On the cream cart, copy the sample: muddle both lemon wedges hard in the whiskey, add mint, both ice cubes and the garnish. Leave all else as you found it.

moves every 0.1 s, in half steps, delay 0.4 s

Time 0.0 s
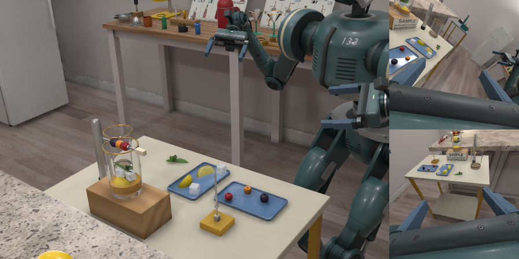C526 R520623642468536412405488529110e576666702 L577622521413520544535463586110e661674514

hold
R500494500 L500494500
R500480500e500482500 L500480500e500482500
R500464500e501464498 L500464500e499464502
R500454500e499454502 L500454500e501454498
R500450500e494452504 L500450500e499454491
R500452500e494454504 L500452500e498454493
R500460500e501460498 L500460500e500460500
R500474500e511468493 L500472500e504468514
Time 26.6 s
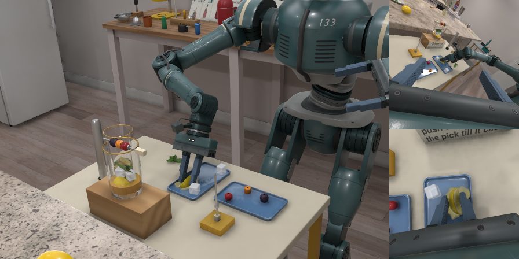C526 R487673520475586455414501551024e472620613 L581606508402520509501463593110e662658532

R503510503
R503490503
R502468501
R496444502500504497500
R481436513504514493500e487464503
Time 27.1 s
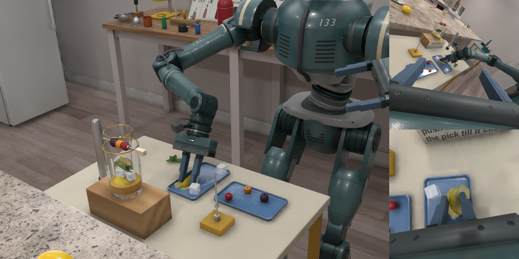C526 R487673520475586455414501551024e472620613 L581606508403520509501463593110e662658532

R463434524509524486500
R451436532510530485500
R448442535511532483500
R447446534511532483500
R448450532511532483500
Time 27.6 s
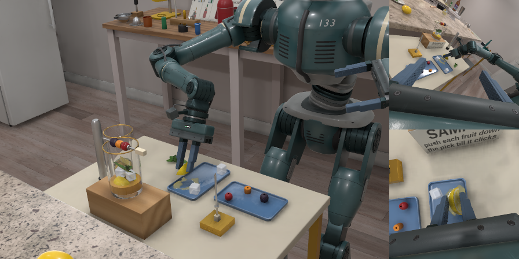C526 R485661522476588460418503557023e470615613 L581606508403520509501463593110e663658531

R447454534511532483500
R447456534511532483500
R445458533510532485500
R442460533511532486500
R441464534513532485500
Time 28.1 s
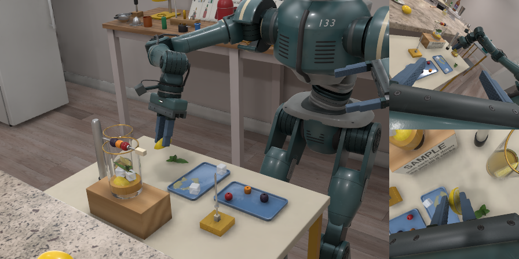C526 R470646531480595476439507579023e468607616 L581606508403520509501463593110e663658531

R440466536511532483500
R433468538510530485500
R431474537510530485500
R443492531509524489500
R461510522506516492500
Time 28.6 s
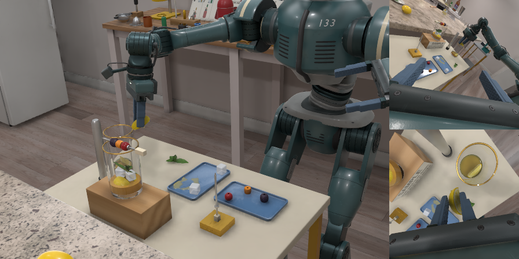C526 R454635540490599491467505594023e467601617 L581606508403520509501463593110e663658531

R480510512504508495500
R493504502
hold
hold
R496520502
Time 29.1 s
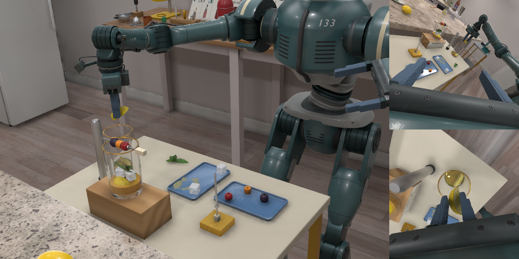C526 R440632548500600500488500599023e467596615 L581606508403520509501463593110e662658531

R495542503502500501500
R495560503
R497568500504502501500
R499570502506502502500
R500566503506500502500
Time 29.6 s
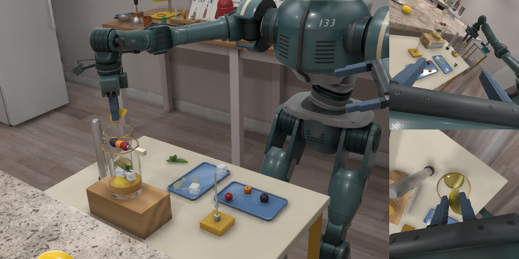C526 R439635548500600500488500599023e467597615 L581606508403520509501463593110e662658531

R499558504504498501500
R497550503503500500500
R500544503503500500500
R500538503503500500503
R500522503
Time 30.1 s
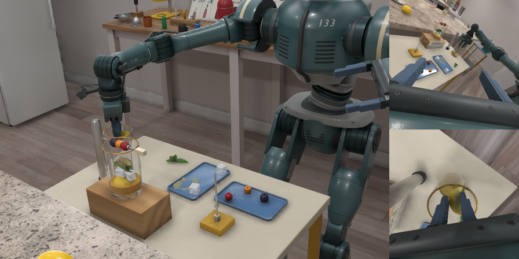C526 R438653548499600504489495599023e467604615 L581606508403520509501463593110e663658531

R500506500
hold
hold
hold
hold
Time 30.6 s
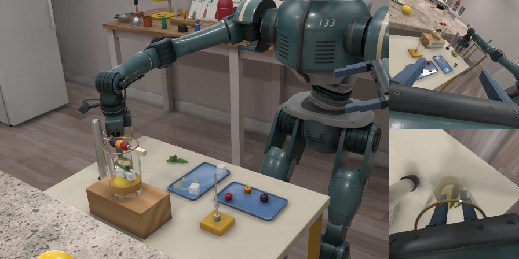C526 R438662549500600507489493599026e468608614 L581606508403520509501463593110e663658531

R501480498
R501458498
R500438497
R501428496500500500524
R502416494500498500500
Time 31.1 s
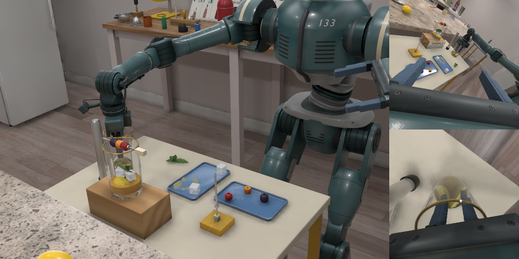C526 R438661549500600507489493599026e468608614 L581606508403520509501463593110e663658531

R505410491499494502500
R512414473496484505500
R515424453494474508500
R507434441492468509500
R492440437491468511500
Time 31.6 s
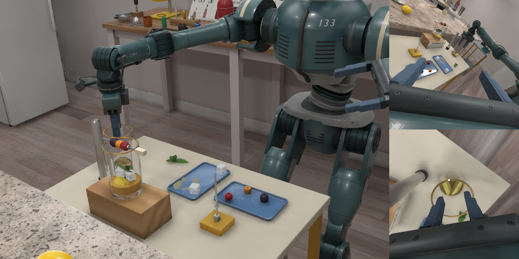C526 R439642548499600506488494599045e467601613 L581606508403520509501463593110e663658531

R474452437491470511500
R458464440492470509500
R456488456494476508500
R463508475495484506500
R478512492
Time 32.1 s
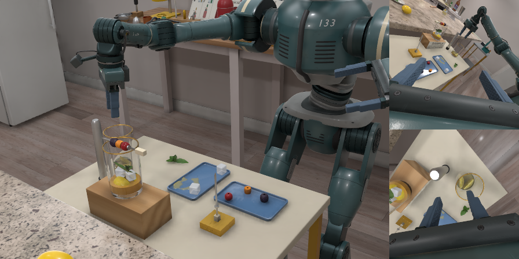C526 R439623534491600498463498593050e470591603 L581606508403520509501463593110e663658531

R493506496
hold
hold
R499522502
R499546502
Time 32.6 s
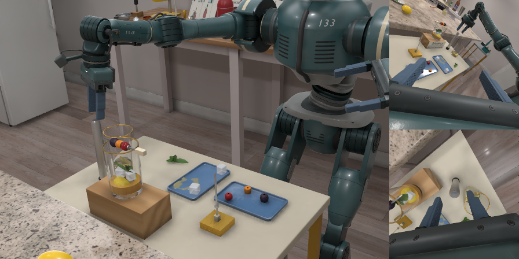C526 R431622526487599492450500586050e476585592 L581606508403520509501463593110e663658531

R494568501
R491578495
R491574495
R491562495
R493544496
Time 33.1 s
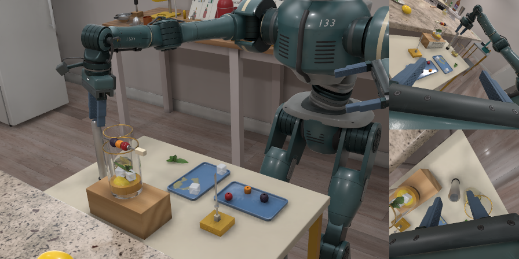C526 R430628526486599492450500586050e475588593 L581606508403520509501463593110e663658531

R497530497
R498514499
hold
hold
R500502500500500500460
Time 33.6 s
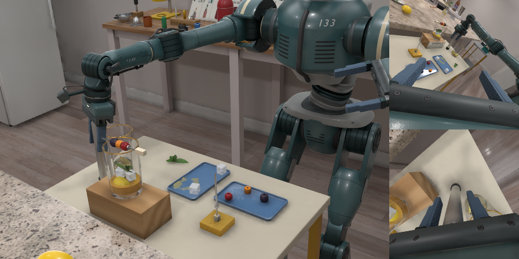C526 R428645525487599492450500586050e475596592 L581606508403520509501463593110e663658531

R500502500500500500460
R500502500500500500460
R500502500500500500460
hold
hold
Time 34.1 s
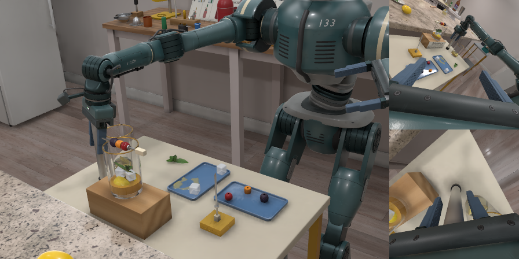C526 R428646525486599492450500586045e476597592 L581606508403520509501463593110e663658531

hold
hold
R500484500
R500466500
R500444497
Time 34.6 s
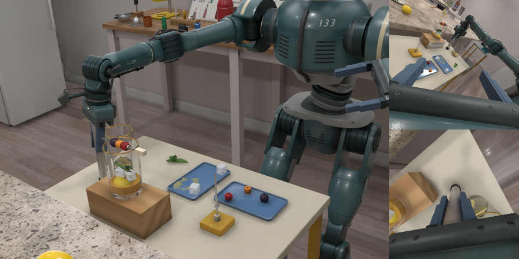C526 R428646525486599492450500586025e476597592 L581606508403520509501463593110e662658531

R501430498
R503414497
R507404498
R513402503
R516406515
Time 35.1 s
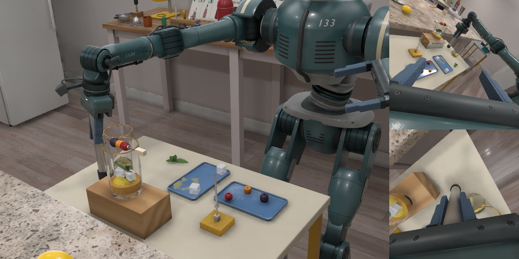C526 R428637524486599492450500586024e476594592 L581606508403520509501463593110e662658531

R521420538
R525438561
R525462580
R524484584e462512603
R519506565e474510582
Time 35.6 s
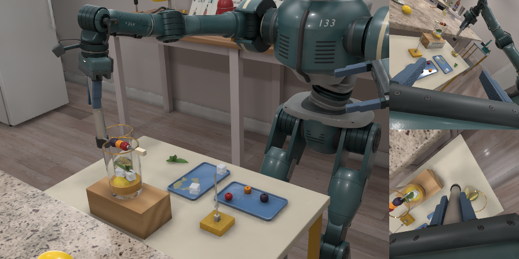C526 R431612526486599492450500586024e478581590 L581606508403520509501463593110e662658531

R513520541
R506518518
hold
hold
R502516491
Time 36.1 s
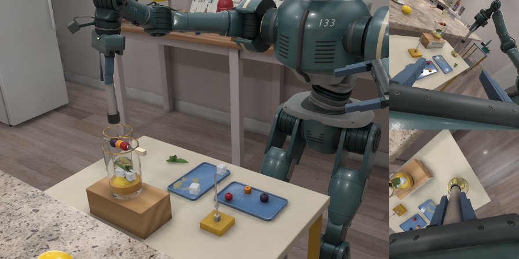C526 R437607545486599492450500586024e468582613 L581606508403520509501463593110e662658531

R503534487
R503552484
R503562487
R503572490
R502572491
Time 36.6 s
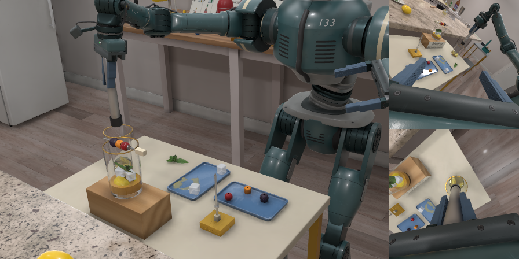C526 R438611545487599492450500586024e467584616 L581606508403520509501463593110e662658532

R502560494
R501542496
R501520498
R500506500
hold
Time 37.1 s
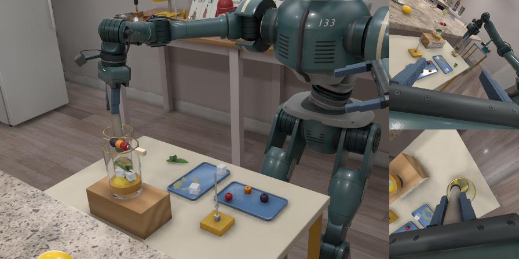C526 R438629542487599492450500586024e466591616 L581606508403520509501463593110e662658532

hold
R500502500
R500506500
R500510500
R500512500
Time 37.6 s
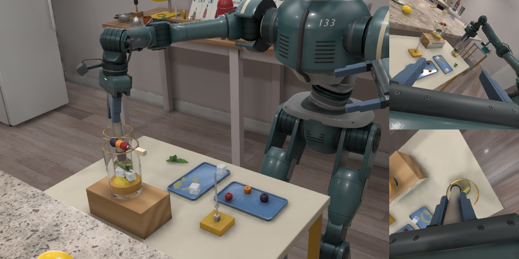C526 R439633542487599492449500586024e466594617 L581606508403520509501463593110e662658532

R500512500
R500512500
R500512500
R500512500
R500514500
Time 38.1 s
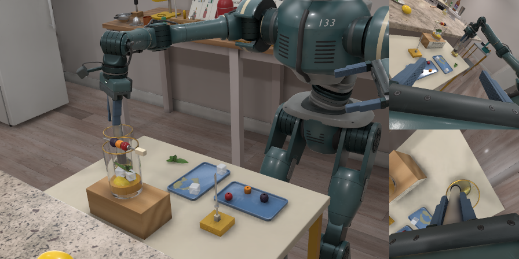C526 R438635542487599492450500586024e466595617 L581606508403520509501463593110e662658532

R500514500
R499514502
hold
R500514500
hold
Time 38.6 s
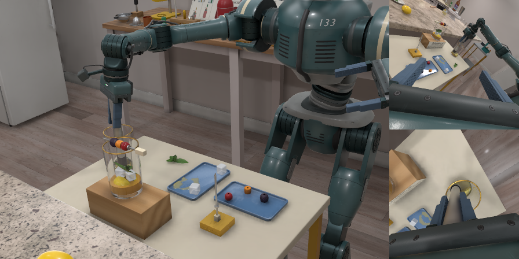C526 R439637542487599492450500586024e466596617 L581606508403520509501463593110e662658532

R500516500
hold
hold
R500516500500490500500
R500516500500476500500
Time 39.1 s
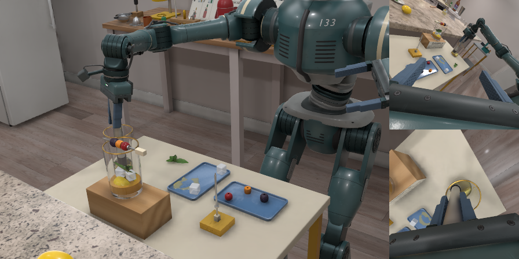C526 R439637542486599492450500586024e466596617 L581606508403520509501463593110e662658532

R498518499501470498500
R500518497503474500500
hold
R500518500501502498500
R499520502501518498500
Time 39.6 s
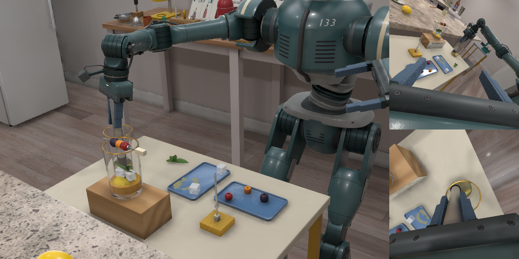C526 R439637542487599490441501580024e466596618 L581606508403520509501463593110e662658532

R497520503501530498500
R497520503501538498500
R497520503501540498500
R499518502502534501500
R499518502502526501500
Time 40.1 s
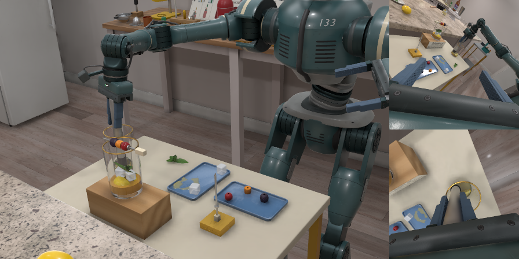C526 R439637542487599490441500581024e466596618 L581606508403520509501463593110e662658532

hold
R497518500501498498500
R498520499501484498500
R500520497500470500500
R501518498500470500500
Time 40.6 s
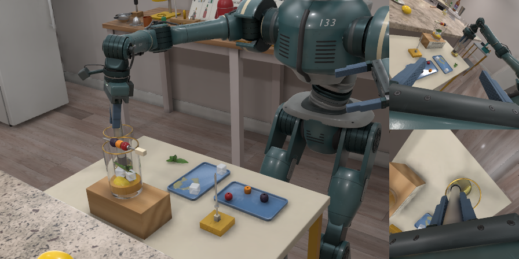C526 R439637542485599495466500594024e466596616 L581606508403520509501463593110e662658532

R499518502501484498500
hold
hold
R500520500503496500500
R500520500503482500500
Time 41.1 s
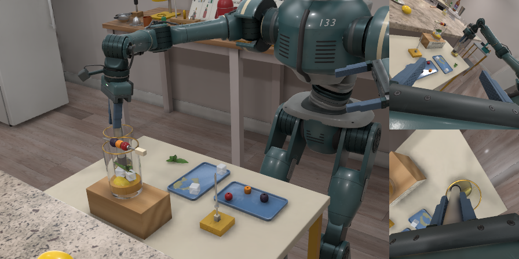C526 R439637542486599491450501587024e466596617 L581606508403520509501463593110e662658532

R501522498503470500500
R500522500501470498500
R500524500501480498500
R500524500503494500500
R499522502503508500500
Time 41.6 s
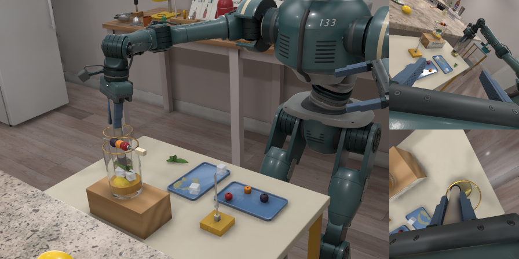C526 R439637542487599490443500582024e466596618 L581606508403520509501463593110e662658532

R497522503501524498500
R497524503501536498500
R497524503503540500500
R499524502503538500500
R497522500501532498500
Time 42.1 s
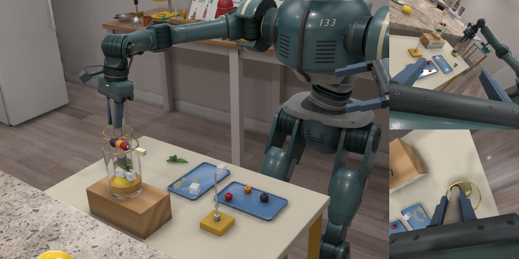C526 R439637542487599489438500578024e466596618 L581606508402520509501463593110e663658532

R497522500501520498500
R497522500501504498500
R498524499500490500500
R498522499500476500500
R498522499501464498500
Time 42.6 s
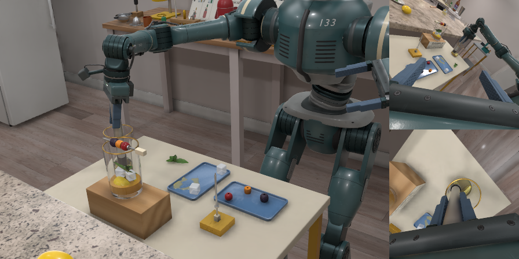C526 R439637542485599494465500594024e466596616 L581606508402520509501463593110e662658532

R500524497501460498500
R501524498503462500500
R501524498503468500500
R500524500501478498500
R499524502501496498500
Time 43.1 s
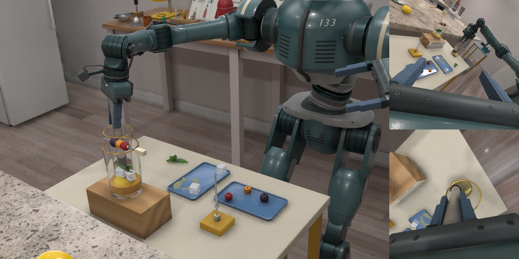C526 R438637542486599491449501586024e466596617 L581606508402520509501463593110e662658532

R499524502501510498500
R499524502501524498500
R497524503501534498500
R497524503501540498500
R497524503501540498500
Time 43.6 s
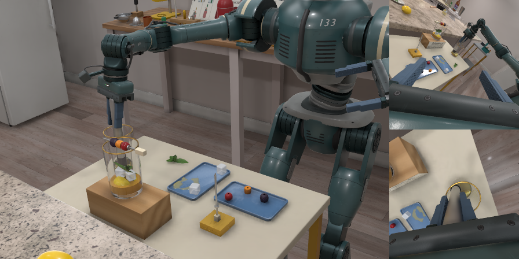C526 R439637542488599489435500576024e466597618 L581606508402520509501463593110e662658532

R499524502503532500500
R499524502503520500500
R497524500501504498500
R498524499501490498500
R498522499501476498500
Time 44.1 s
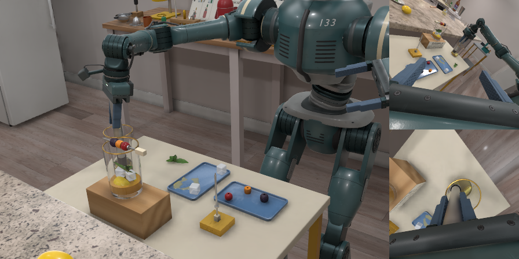C526 R439637542485599493462501592024e466597617 L581606508402520509501463593110e662658532

R500522497501468498500
R500522500501476498500
hold
hold
hold
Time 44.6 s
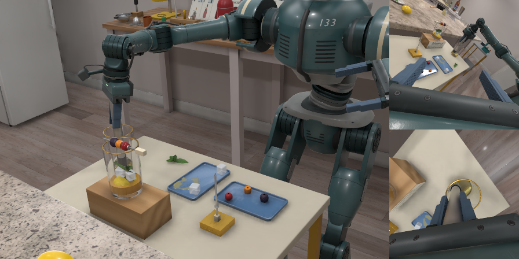C526 R438637542486599492456500590024e466597617 L581606508402520509501463593110e662658532

R499496502
R499492504
R502486520
R505484535
R504488539
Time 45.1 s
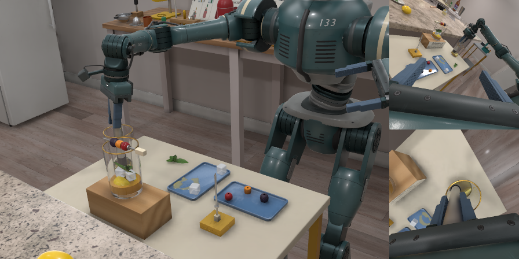C526 R439637542486599491450501586024e466597618 L581606508403520509501463593110e662658532

R503496534
R502500520
hold
hold
hold
